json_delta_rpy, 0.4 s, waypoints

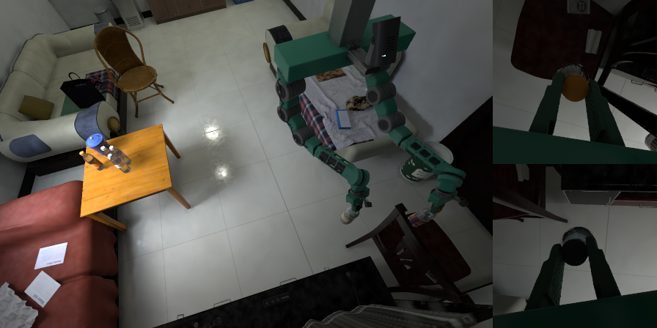R 597 -66 828, 38 11 -92, 27 -96 0, 29. L 728 302 818, 39 3 -92, 9 -100 0, 29. Base. Camera 823 -641 1990, -51 7 -86, 28 95 -9

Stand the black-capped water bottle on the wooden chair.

{"right": {"position": {"x": 0.3, "y": 0.2, "z": 1.7}, "rotation": {"roll": 0.1, "pitch": 0.0, "yaw": 0.0}, "grip": 0.00}, "left": {"position": {"x": 24.7, "y": -0.6, "z": 2.0}, "rotation": {"roll": 0.0, "pitch": -0.3, "yaw": 0.0}, "grip": 0.00}, "base": {"forward": 0.0, "left": -0.1, "turn_left": 0.0}}
